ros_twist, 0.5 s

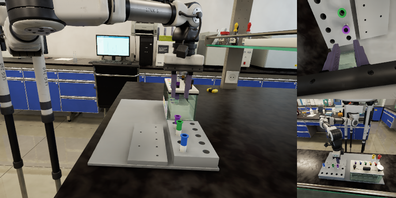R 773 64 151, 0 0 -100, -95 -30 0, 30. Base. Camera 845 -494 302, -29 91 -30, 95 31 4

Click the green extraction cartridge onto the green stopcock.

twist: {linear: {x: 0.022, y: -0.094, z: -0.077}, angular: {x: 0.00, y: 0.00, z: 0.00}}
gripper: {position: 0.030}
cmd_vel: {linear: {x: 0.000, y: 0.000}, angular: {z: 0.000}}
